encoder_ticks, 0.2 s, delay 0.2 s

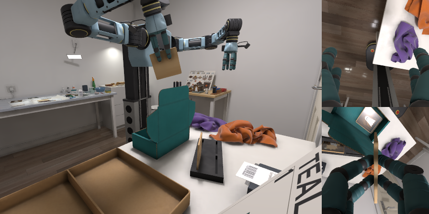R joints 84 103 -69 116 -62 93 76, 347 -389 369, 8 36 -93, -51 81 27, 0, tips 19 -7 130, 19 8 131, -19 8 130, -19 -7 130. L joints 92 26 -83 86 -89 98 -30, 506 84 321, 0 0 -100, 0 -100 0, 112, tips 19 66 131, 19 -66 131, -19 -66 131, -19 66 131. Torso joints 797. Base. Camera 643 -902 331, -50 83 -25, 86 52 -1
3006,3224,1267,3364,1337,3109,2916,0,19,-7,130,19,8,131,-19,8,130,-19,-7,130,3097,2344,1104,3023,1040,3165,1706,112,19,66,131,19,-66,131,-19,-66,131,-19,66,131,797,0,0,2048

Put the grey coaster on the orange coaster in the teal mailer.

2939,3411,1074,3519,1377,2871,3076,0,19,4,125,19,-10,121,-19,-9,121,-19,9,121,3096,2342,1103,3020,1038,3163,1705,112,19,66,131,19,-66,131,-19,-66,131,-19,66,131,798,0,0,2048
